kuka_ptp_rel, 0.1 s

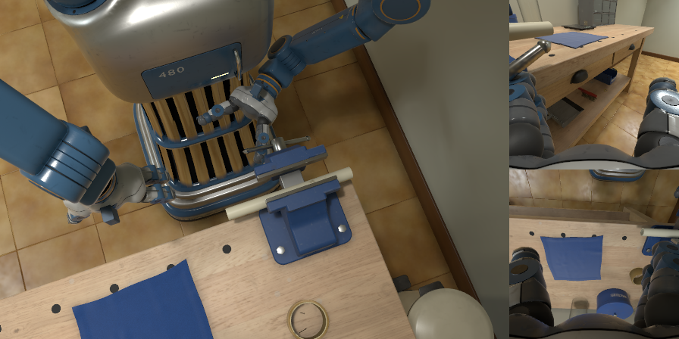R joints 6 32 7 125 -47 33 -48, 391 -175 286, 0 0 -100, 0 100 0, 115, tips 0 -72 116, 15 70 117, -15 70 117. L joints 58 106 -3 97 81 69 -123, 265 40 34, 61 -79 -4, -79 -61 8, 115, tips 0 72 116, 15 -71 117, -15 -70 118. Torso joints 373. Camera 590 -32 1007, -24 9 -97, 33 94 1

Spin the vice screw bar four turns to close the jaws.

L: PTP_REL {A1 0.90, A2 1.43, A3 0.66, A4 -0.31, A5 0.53, A6 0.14, A7 -2.66}
